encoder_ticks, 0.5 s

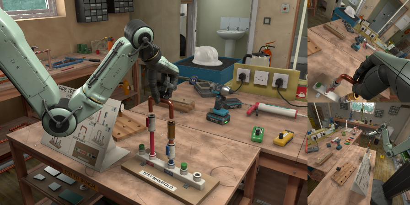R joints 60 19 122 23 -109 -25, 407 -381 1182, -2 1 -100, 93 -36 -2, 10, tips 19 39 148, 30 67 150, 9 68 150, -14 52 67. Torso joints 834. Base. Camera -436 -675 1516, 87 33 -37, 35 -94 -2
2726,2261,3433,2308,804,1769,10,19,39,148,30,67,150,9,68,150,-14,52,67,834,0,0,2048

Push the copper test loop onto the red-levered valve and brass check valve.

2709,2265,3408,2268,801,1786,0,21,61,141,28,53,145,7,57,145,-14,52,67,834,0,0,2048
